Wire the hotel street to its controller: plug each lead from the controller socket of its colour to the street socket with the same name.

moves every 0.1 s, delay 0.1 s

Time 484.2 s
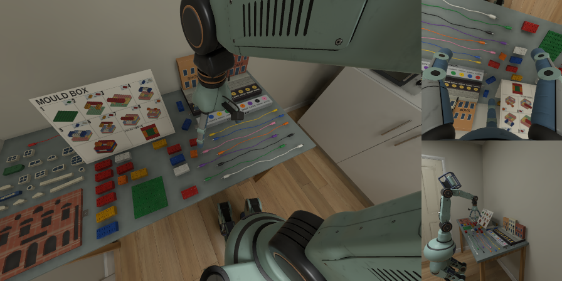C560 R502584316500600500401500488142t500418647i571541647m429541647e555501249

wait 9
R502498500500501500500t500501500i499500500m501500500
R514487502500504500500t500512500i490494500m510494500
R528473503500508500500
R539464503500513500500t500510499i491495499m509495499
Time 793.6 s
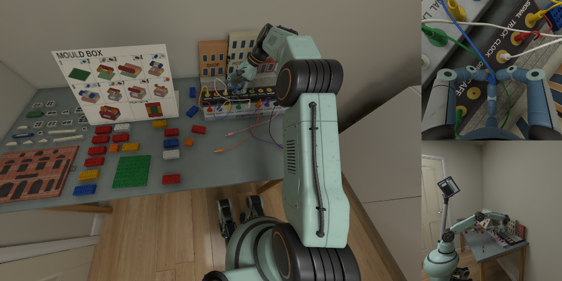C560 R532623399464593493469495595019t500483632i515509633m485509633e555552318

R498493500506500472500i499500500
R498493500504500481500t500501500m501500500
R499497500502500491500
hold
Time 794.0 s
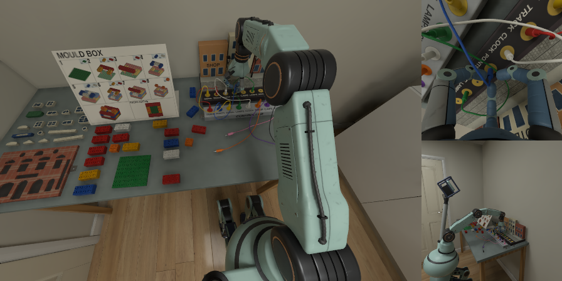C560 R533620399499600500468499595019t500482632i515509633m485509633e544545314

R500500500
hold
Rt500504500i495497500m504497500
hold
Rt500504500m504497500
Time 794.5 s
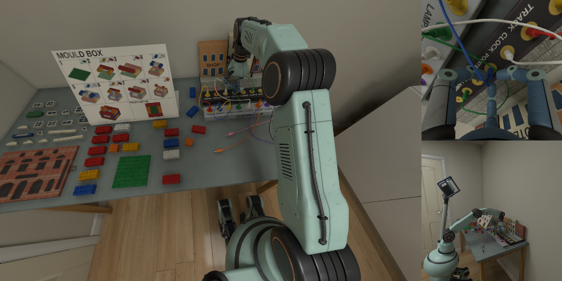C560 R532620399500600500468499595017t500484632i514508633m486508633e544545313

Rt500504501i495497500m505498500
Rt500504500i495497500m505498500
Rt500504500i495497500m505498500
Rt500500499i495497500m501499500
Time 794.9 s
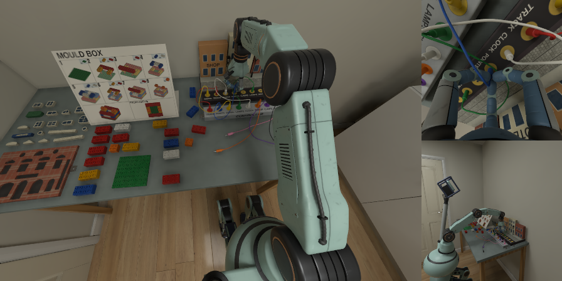C560 R532620399500600500468499595004t500489633i508505633m491505633e544545314

Ri495497499
Rt500499500i495497499
Rt500505497i495497495m506496495
Rt500512493i487493487m515491487
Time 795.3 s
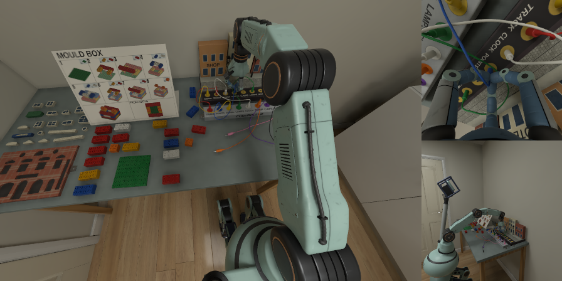C560 R532620399500600500468499595001t500489633i504502633m491505634e544545313

Rt500515490i483491482m520489482
Rt500515489
R501501500
R501502500m520488481
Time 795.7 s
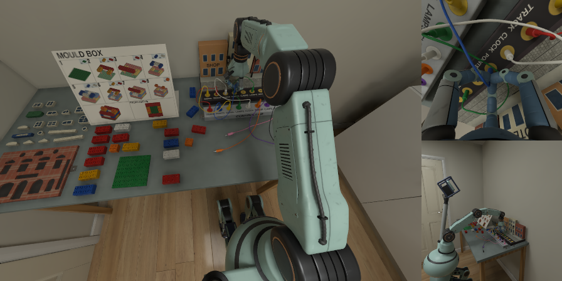C560 R532620399500600500468499595000t500490633i504502633m492505634e544545314

R500504500t500515488i481489481m521487480
R500506500t500517486i479488478m523486477
R500510500t500519485i478487475m525485474
R500514500499500500500t500520483i477487473m526485472
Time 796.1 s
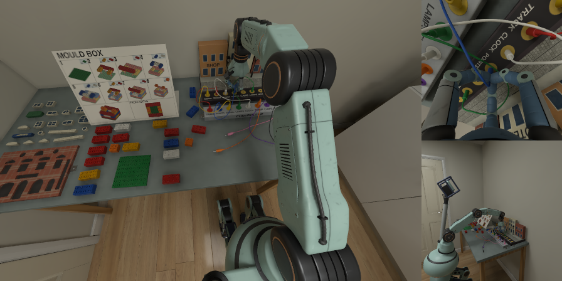C560 R533620399500600501468499595000t500490633i504502633m491506634e544544314

R501518500
R501517501t500519484
R501519501
hold
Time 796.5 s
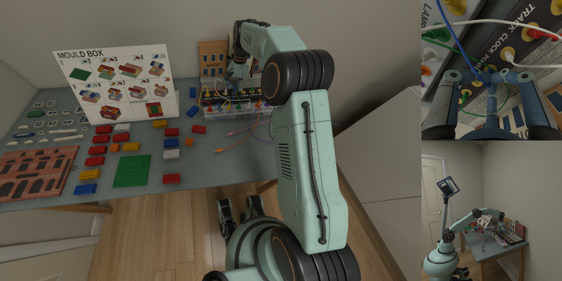C560 R532622400500600501468499595001t500490632i504502632m491506633e543545315

R502519501
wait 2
R502509501
R502500501
R502499501
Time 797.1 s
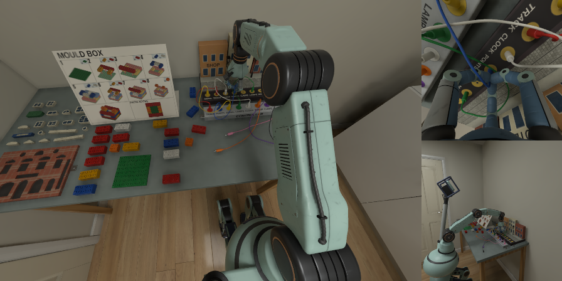C560 R532621399500600500468500595001t500490632i504502632m491506633e544545314

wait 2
Rt500517486i479488477m523486476
Rt500506493i492496489m511493488
Rt500492500i509505498m495502497
R501499500t500487500i516509500m489506499
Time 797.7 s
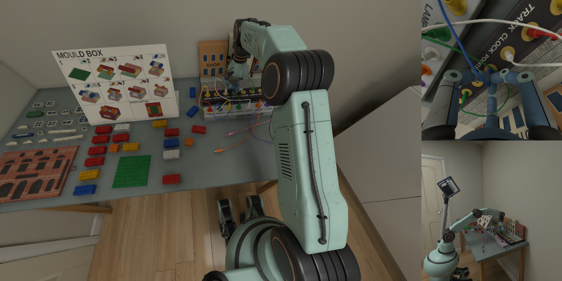C560 R532621399500600500468500595000t500490633i504502632m492506634e544545314

R501495500t500486501i517511502m486507501
R500492500t500492501i511506503m491505502
R500486500t500498500i504502501
R500480500
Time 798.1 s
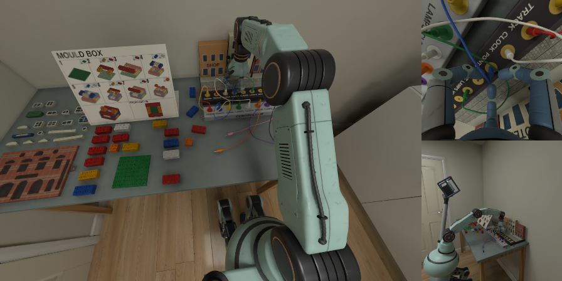C560 R533619399500600500468500595030t500477633i520511632m481511632e544545314

R500474500t500501500i499500500
R500472500
R500477500
R500486500
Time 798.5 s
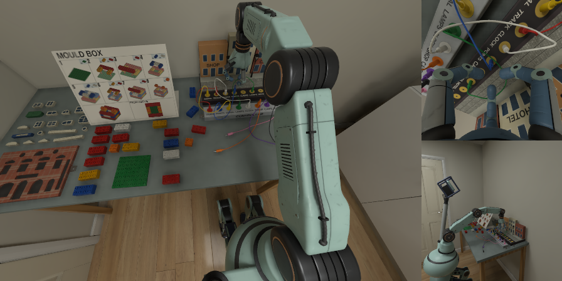C560 R533609399500600500468500595030t500477633i520512633m480511632e544543313

R500494500
R500498500
hold
hold
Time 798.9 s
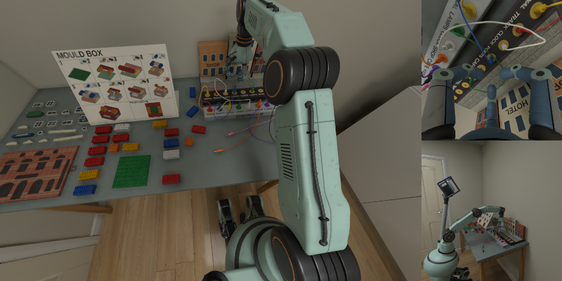C560 R533605399500600500468500595030t500477633i520512633m480511632e544543313

R513500484500501500500m501500500
R526500467500502500500t500505497i493496496m507496496
R534499455500504500500t500503500i498498500m503498500
R536500453500505500500t500507497i491495495m509495495
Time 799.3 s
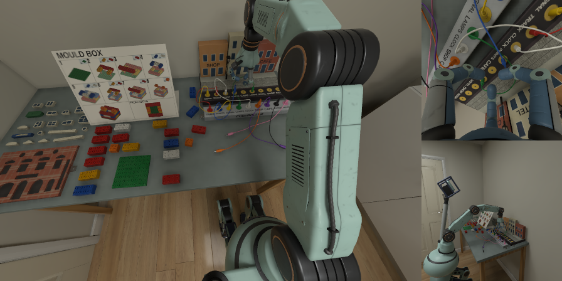C560 R540605390500600500470500595023t500480631i517510631m483510631e547534306

R538501451499506500500t500498501i501501501m499501501
R538500451499506499500t500499501i502501502m498501502
R538500452499506499500
R538500451499507500500
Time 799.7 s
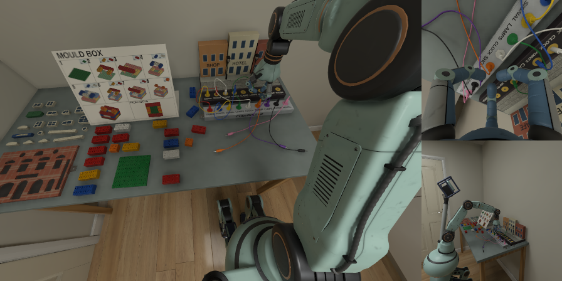C560 R556605369500600501479499598022t500480632i516509632m484509632e552517288

R537501451499507500500
R537501452499507500500
R537500452499507500500
R538501452499507499500
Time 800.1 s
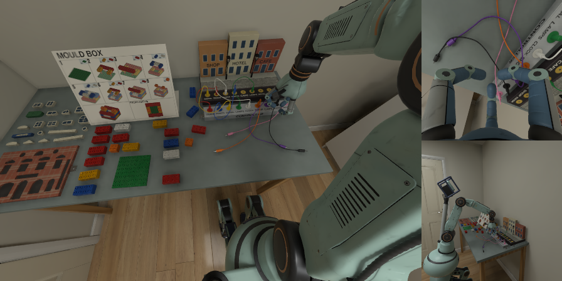C560 R572606348499600501489499599023t500480632i517510633m483510632e555508272

R538503451499507499500
R537506453499506499500
R533517458499505500500
R528528464499504500500
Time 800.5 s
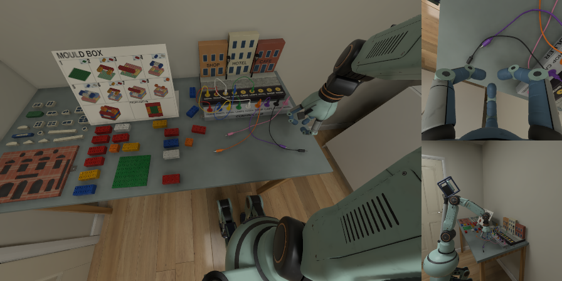C560 R589608328500600501499499600023t500480632i517510633m483510632e554504260

R522530474
R514526483499501499500
R507520491
R502513497
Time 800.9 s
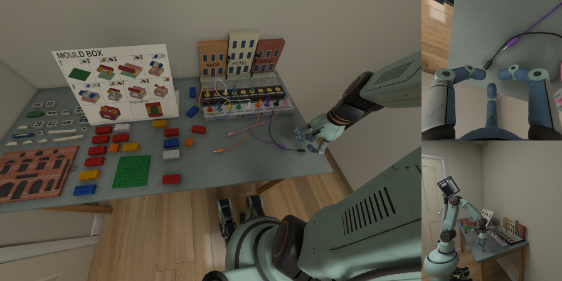C560 R597620317499600500502500600023t500480632i517510633m483510632e556504261

R500507500
R500504501
R500502500
hold
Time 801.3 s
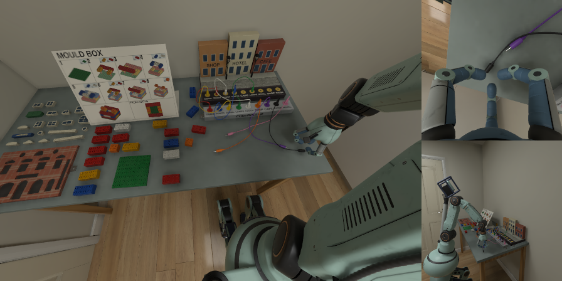C560 R597623317500600500502500600023t500480632i517510633m483510632e558505263

hold
hold
R500508501500502500500
R501516502500505500500
R501519502500505500500
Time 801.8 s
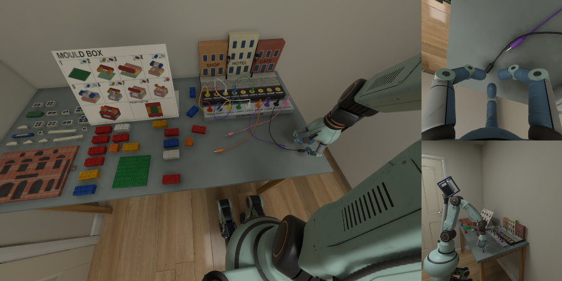C560 R597624317500600500503500600023t500480632i517510633m483510632e558505264

R501518501500504500500
R500517501500503500500
R500516501
R500513500
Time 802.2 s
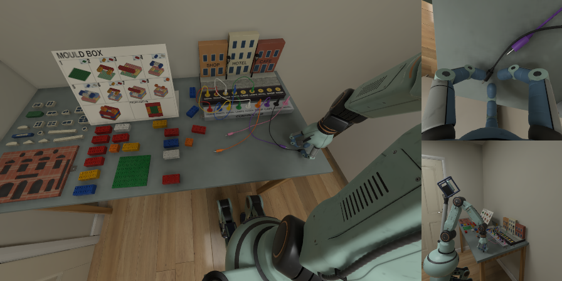C560 R597632318500600499509501600023t500480632i517510633m483510632e561507269

R500510500
R500505500
hold
hold
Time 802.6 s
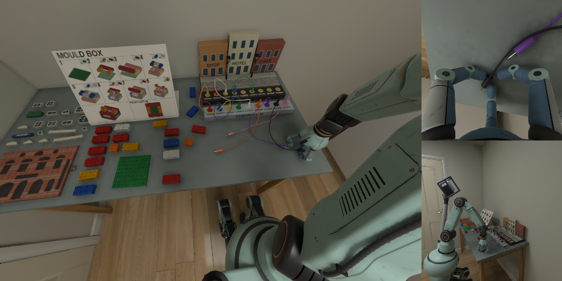C560 R597636318500600500510500600022t500480632i517509632m483509632e563508272

Rm499501501
Ri500501501
Rt500505501i496498501m504498501
hold
R500502500500500500500
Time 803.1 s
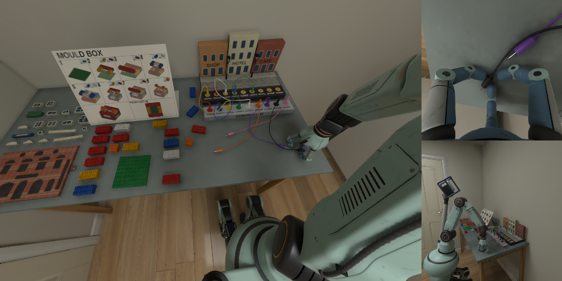C560 R597636318500600500510500600021t500482632i516509632m484509632e563508272

Rt500500499i499500499m501499499
Rt500503498i496498497m504498497
Rt500505497i493496496m507496496
R500499499i493496496m507496496
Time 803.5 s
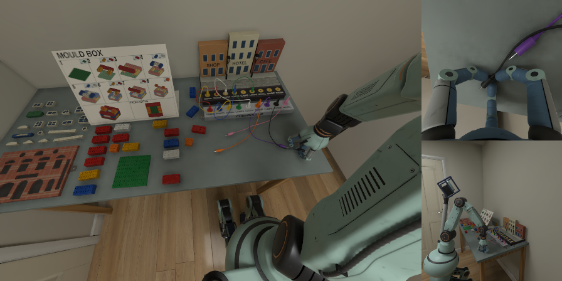C560 R597636318500600500510500600015t500484632i513508632m487508632e563508272

R500495499
R500491500t500505498
R500488500
R500486500
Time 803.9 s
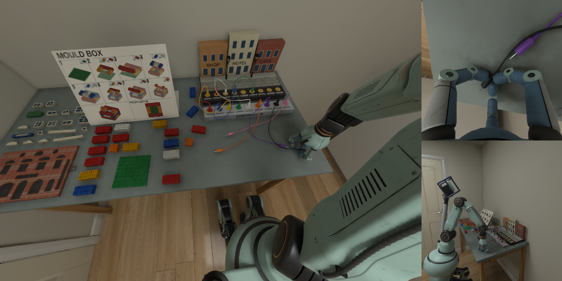C560 R597634318500600500510500600009t500485632i508506630m491508630e562508270

R500484500
R500486501
hold
R500499500
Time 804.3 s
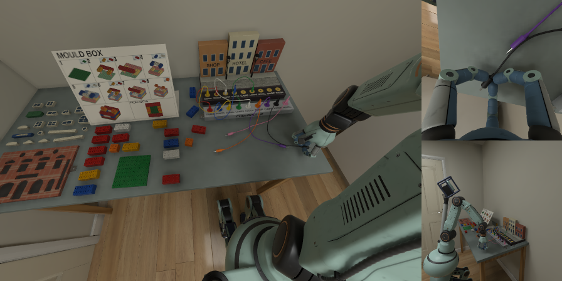C560 R597628318500600500510500600009t500485632i508507630m491508630e560506266

hold
hold
hold
hold
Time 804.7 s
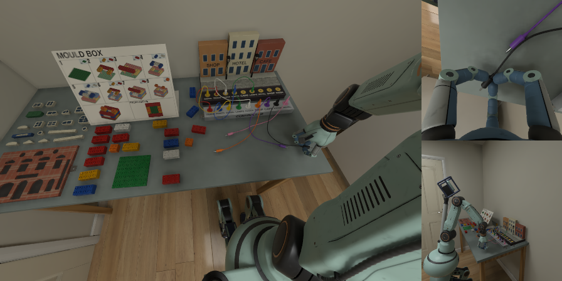C560 R597627318500600500510500600009t500485632i508507630m491508630e560506266

hold
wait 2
R500482500t500507496i496495497m505494496
R500463501500500501500t500512493i490492492m511491491
R499449505502500505500t500516489i486489487m515488486
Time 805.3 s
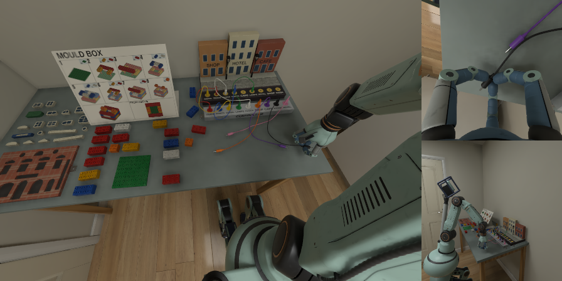C560 R597625318500600500510500600008t500485632i508507630m491508630e558505264

R499446514504500509500
R496457533505500513500t500516489i486488487m514487486
R492475551506500516500
R491488562507500519500i486488486
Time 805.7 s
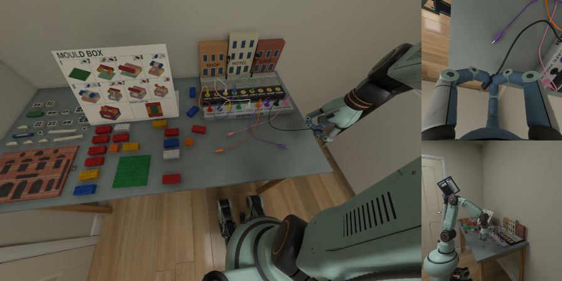C560 R596604325488599505510496599005t500487631i506507629m494508630e556504260

R490494565508500521500
R490497564509500522500
R490498564509500523500
R491499564509500523500
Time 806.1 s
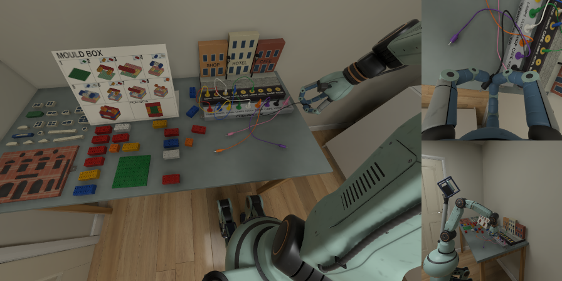C560 R591599352461591515512489599005t500487631i506506630m494508630e568511276

R491499565510501523500
R492499565510501521500i486488485m514486485
R493500565509501520500
R496504565508501518500
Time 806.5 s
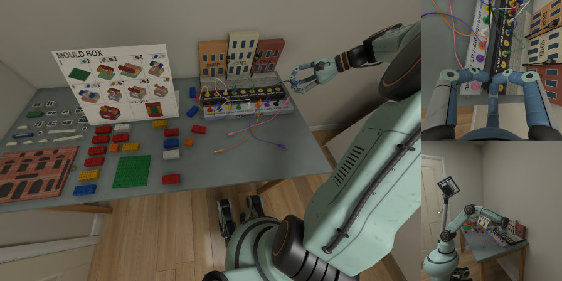C560 R586597379434571525516481597005t500487631i506506630m494508630e581528295

R499511563507501516500
R500530547505501512500
R500547529503501507500
R500548515502501504500
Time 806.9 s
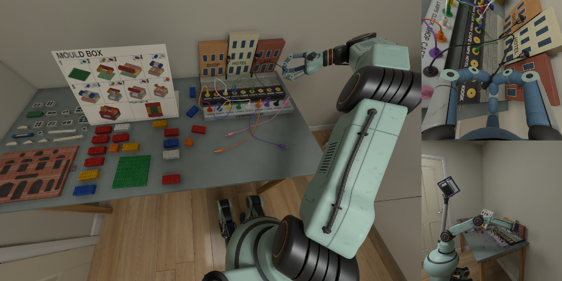C560 R585602404421553530520477595005t500487631i506506630m494508630e591554311

R500538505
R500525501t500514491i488488486m512486486
R500513500t500511494i491490490m508488490
R500507500
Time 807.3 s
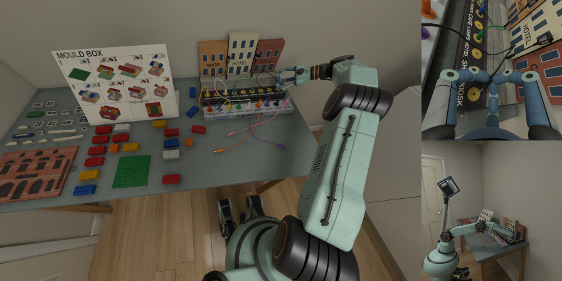C560 R585617408419550531522476595005t500487631i506506630m494508630e593566315

R500503500
hold
hold
R500500500
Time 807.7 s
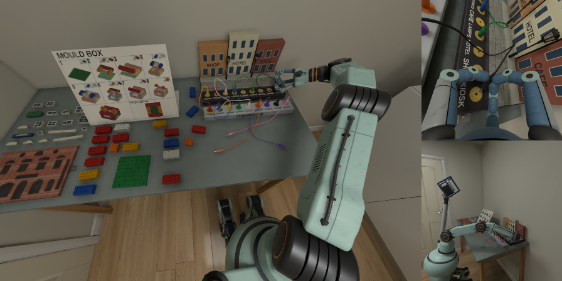C560 R585619408419550531522476595005t500486632i506506630m494507630e594567315

R501501500
R502502498
R503504497
R503504499
R501503501
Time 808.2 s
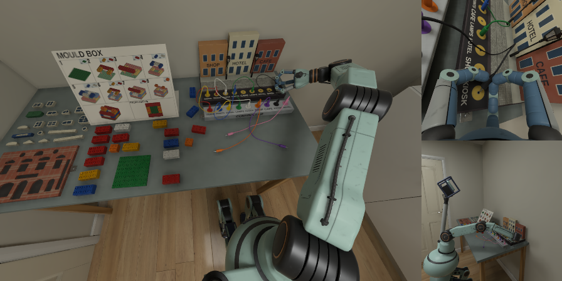C560 R586620407419550531522476595005t500486632i506506630m494507630e594567315

R500502501i492490490m507487490
R500503501
R501503501
R501503500
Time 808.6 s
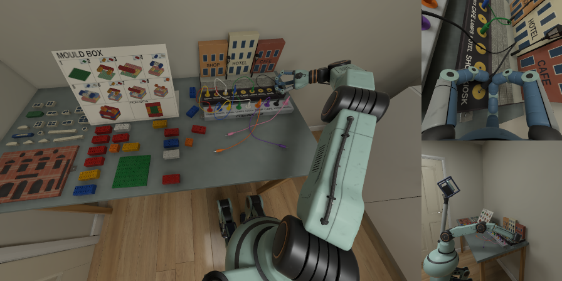C560 R586622407419550531522476595005t500486632i506506630m494507630e594568315

R501502499
hold
hold
R503501500498501499500t500511494i493490491m506488491
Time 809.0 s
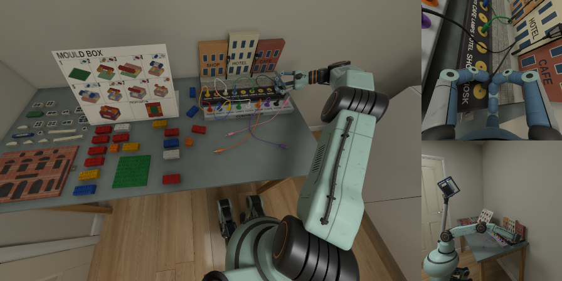C560 R586622407419550531522476595005t500486632i506506630m494507630e595569315

R506502500496502499500t500509495i495491493m504489493
R508502500494503499500
R509502500493503498500i493491492m504488492
R510502500493504495500t500511494
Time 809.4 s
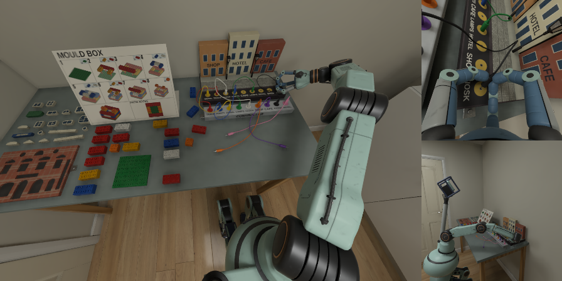C560 R588622408421553531525482595006t500485633i508506630m494507631e595569316

R510503499492504493500
R509504498492503492500i491494494m507492493
R507505499493502491500
R503503500494501489500i493495495
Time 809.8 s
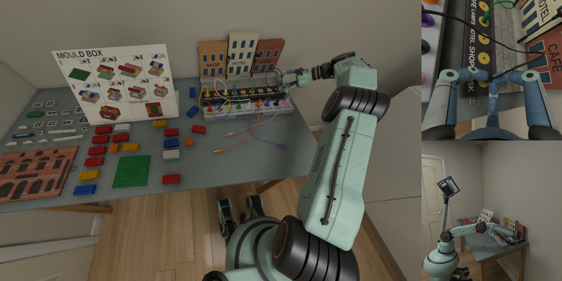C560 R592623407428563528528489596006t500485633i507505630m494508631e594568315

R501503501496500489500
R501503501497500490500
R501504501498500492500
hold
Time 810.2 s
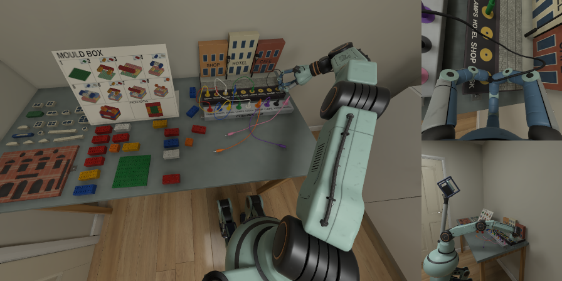C560 R592623407438575524527491596006t500485634i507506630m495508631e591565316

R501504500499500498500
hold
hold
R501502501m506493494
R501501501t500508495i496496497m503495496
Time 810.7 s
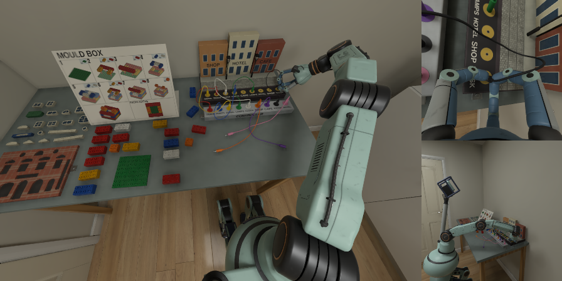C560 R592623407440577524526491596006t500485634i507506630m495508631e590564316

R500501500499500496500t500502498i503500501m496499500
R500500500497500491500t500498499i507503503m492502502
R499498500494500482500t500497499i508503503m491502502
R497496500492500473500i507503503m491500502
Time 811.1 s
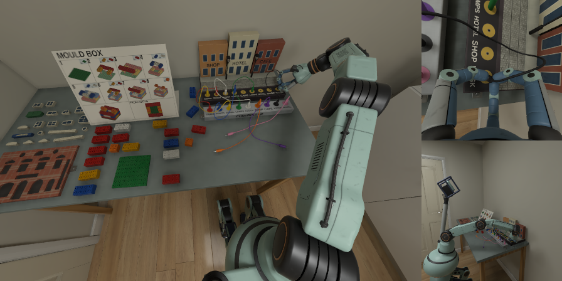C560 R592623407445581522526491596010t500485633i510507631m492509631e589562316

R496494500490501468500i504501501m496499501
R497492500490501467500i501500500
R498492501492501473500
R498494501495500481500i499500500
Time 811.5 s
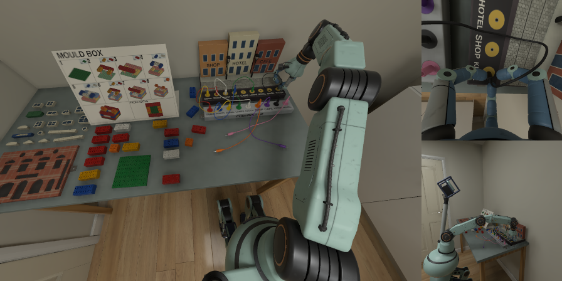C560 R592622406484598510523494597020t500482632i516509633m484509633e576556317

R499496500497500490500
Rt500501500
hold
hold
